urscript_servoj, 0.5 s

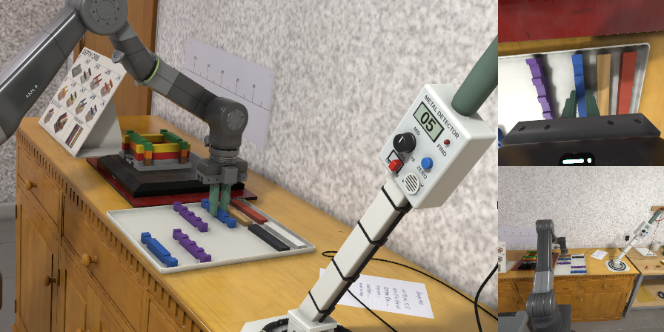R joints -5 53 66 0 62 -87, 669 -17 24, 0 0 -100, 100 2 0, 15. Torso joints 443. Base. Camera -39 -1327 559, 49 83 -27, 87 -48 10
servoj([-0.0802, 0.9203, 1.1481, -0.0035, 1.0761, -1.5123])
rq_move(220)
set_torso([0.443])
set_base([0.000, 0.000, 0.0000])

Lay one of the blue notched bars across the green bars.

servoj([-0.1501, 0.8049, 1.0831, -0.0028, 1.2552, -1.2198])
rq_move(236)
set_base([0.000, 0.000, -0.0001])
